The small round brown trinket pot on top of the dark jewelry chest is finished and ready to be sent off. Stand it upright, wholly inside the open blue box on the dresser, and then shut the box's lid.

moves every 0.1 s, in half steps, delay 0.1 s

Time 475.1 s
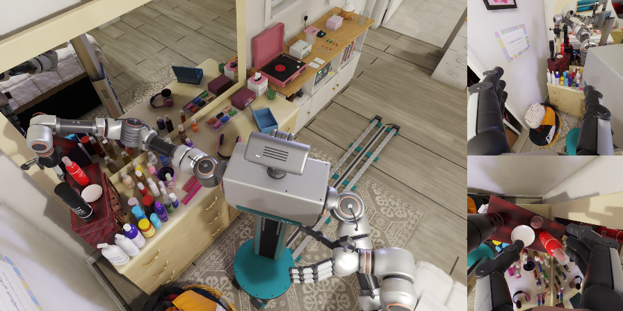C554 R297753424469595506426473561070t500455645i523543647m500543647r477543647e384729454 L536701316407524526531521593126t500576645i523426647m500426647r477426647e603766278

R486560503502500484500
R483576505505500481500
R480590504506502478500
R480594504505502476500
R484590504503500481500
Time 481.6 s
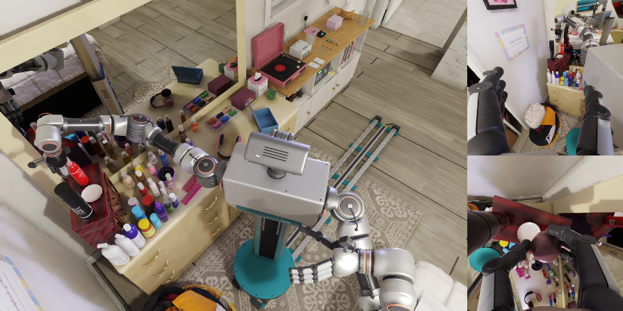C554 R310752425467594505438474574046t500468644i523512646m500532646r477529646e391730465 L536701316407524526531521593126t500576645i523426647m500426647r477426647e603766279

R600506496487534499500e558480563
R596512486486534497500e551482550
R590514476486534497500e544476538
R582518468486534497500e532480526
R575522461483534496500e516498513
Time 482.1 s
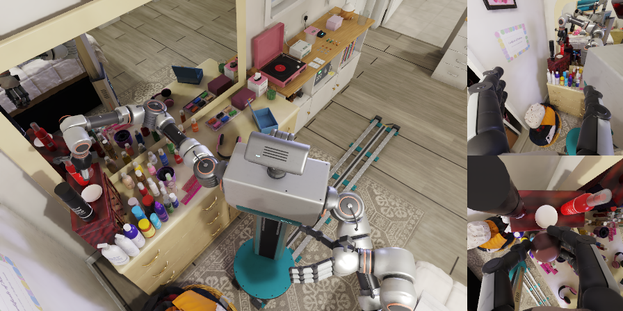C554 R335755420467594505465483592046t500468644i523512646m500532646r477529646e405725478 L536701316407524526531521593126t500576645i523426647m500426647r477426647e603766278

R566524451483534496500e505510507
R561528444482532494500e494510496
R557530438482532494500i500497499r500489498e488510492
R553530435482532494500e481512484
R554530432483532496500
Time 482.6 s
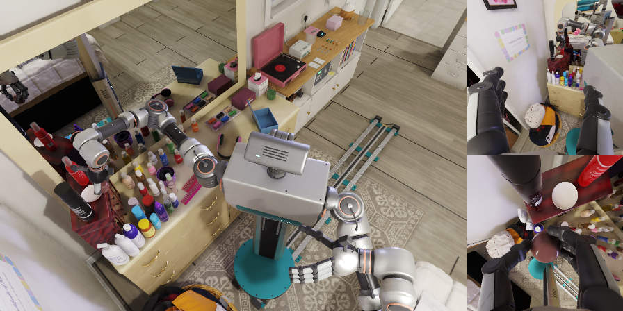C554 R350761407469595500493497600046t500468644i523512646m500532646r477529646e404727478 L536701316407524526531521593126t500576645i523426647m500426647r477426647e603766278

R555530434483532496500
R554530437483532496500
R552530437483532496500
R551528436483532496500e467512468
R550526438483530496500
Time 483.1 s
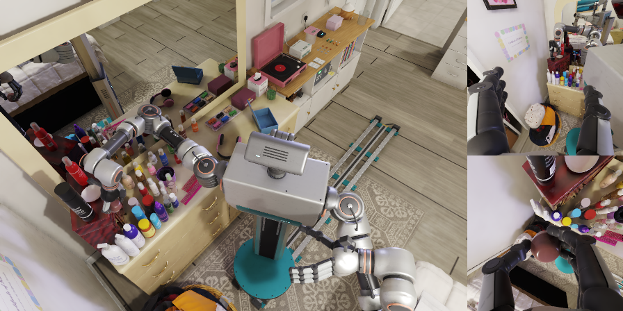C554 R364769389470595495523512596046t500468644i523512646m500532646r477529647e398729472 L536701316407524526531521593126t500576645i523426647m500426647r477426647e603766278

R545526442485528495500
R537522454488522496500
R527514467490516498500
R517506482495510498500
hold
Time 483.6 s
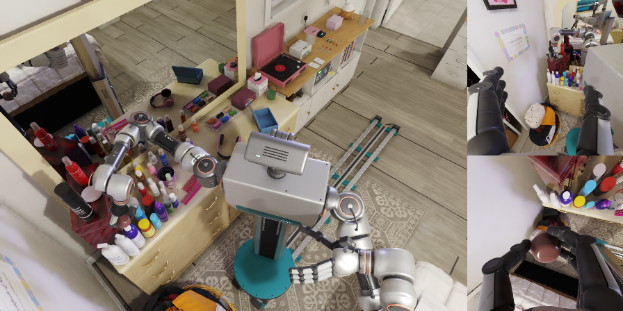C554 R374775376471595491543522587046t500468644i523512646m500532646r477529647e391731464 L536701316407524526531521593126t500576645i523426647m500426647r477426647e603766279

hold
hold
hold
R500500500 B498501498
B494503494
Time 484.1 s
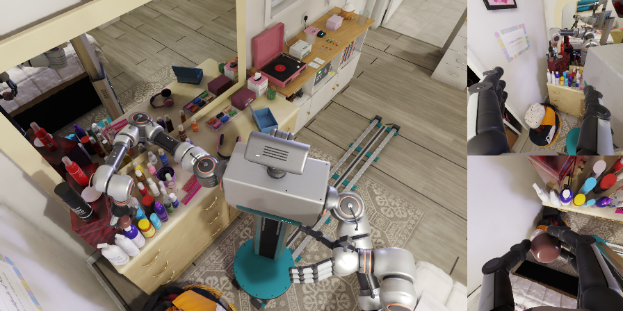C554 R375775376471595490544522587046t500468644i523512646m500532646r477529647e390731463 L536701316407524526531521593126t500576645i523426647m500426647r477426647e603766279

B488505489
B483507485
B479509481
B475511477
B470512472
